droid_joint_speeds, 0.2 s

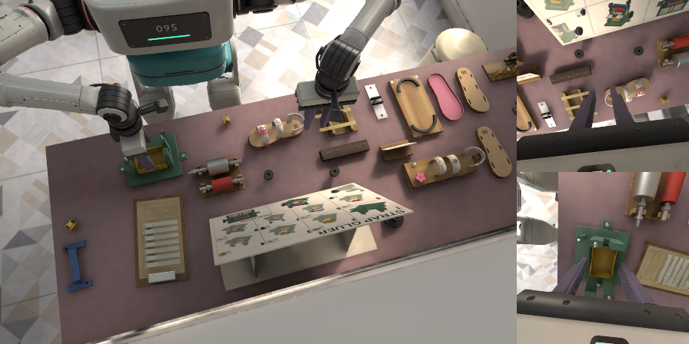R joints 117 34 -108 120 -72 77 -15, 361 -110 75, 1 1 -100, 100 9 1, 68. L joints 142 65 -124 113 -66 96 -138, 380 330 162, 0 0 -100, 0 -100 0, 32. Torso joints 231. Base. Camera 776 85 999, -32 9 -94, 16 99 4

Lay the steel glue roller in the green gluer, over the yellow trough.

[0.38, -0.11, 0.25, -0.30, 0.54, 0.33, -0.17, 0.47, 0.00, 0.00, 0.00, 0.00, 0.00, 0.00, 0.00, 0.75, -0.001, 0.000, 0.000, 0.00]
